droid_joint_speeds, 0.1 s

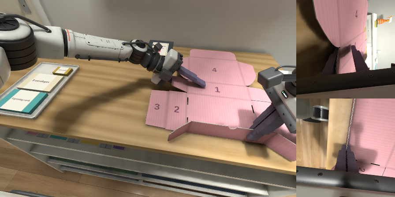R joints 126 56 -118 123 -72 82 -29, 367 -236 44, -1 0 -100, 100 1 -1, 1. L joints 96 19 -117 72 -3 37 0, 547 -105 34, 1 -88 -47, 0 -47 88, 36. Torso joints 214. Base. Head 10 48. Camera 148 14 381, 66 12 -74, 17 -98 0

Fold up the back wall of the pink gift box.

[0.00, 0.02, 0.00, 0.01, 0.00, -0.01, 0.01, 0.68, 0.00, 0.00, 0.00, 0.00, 0.00, 0.00, 0.00, 0.72, 0.000, 0.000, 0.000, 0.00, 0.00, 0.00]
